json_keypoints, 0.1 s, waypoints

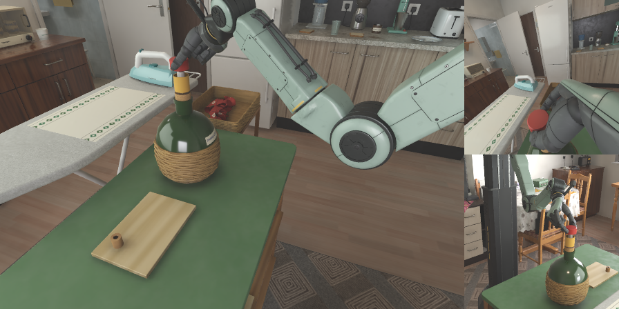R 786 -248 373, 71 7 -70, 10 -99 0, 29, tips 19 22 148, 19 87 149, 8 54 76, -14 51 67. Camera 380 417 588, 30 -77 -56, -93 -36 1
{"arm": {"points": [700.3, -256.2, 456.5, 783.1, -223.3, 372.5, 788.2, -271.9, 372.6], "thumb": [19.0, 22.4, 148.3], "index": [19.4, 86.6, 149.5], "middle": [8.0, 54.2, 75.6], "ring": [-13.7, 51.4, 67.4]}}

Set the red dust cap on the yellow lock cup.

{"arm": {"points": [699.8, -257.8, 445.7, 783.2, -232.6, 361.5, 786.7, -266.1, 361.7], "thumb": [20.7, 43.7, 144.2], "index": [22.0, 66.5, 144.9], "middle": [8.0, 53.4, 76.8], "ring": [-13.7, 51.4, 67.3]}}
